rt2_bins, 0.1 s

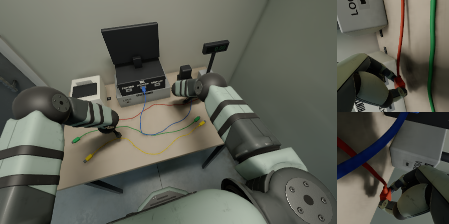R 560 -413 31, -38 -66 -64, 86 -51 1, 6, tips 13 27 104, 14 54 105, 6 38 53, -8 35 48. L 599 196 25, 31 65 -70, -90 43 0, 6, tips 13 -28 104, 13 -54 105, 6 -38 53, -8 -35 48. Base. Head -17 56. Camera 125 -21 665, 53 -16 -83, -29 -96 0

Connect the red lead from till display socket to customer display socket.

0 126 128 132 135 128 143 255 128 127 128 128 129 128 128 128 128 128 129 127 124 123 139 129 128 125 255 128 129 128 128 127 128 128 128 128 128 127 127 128 128 128 128 128
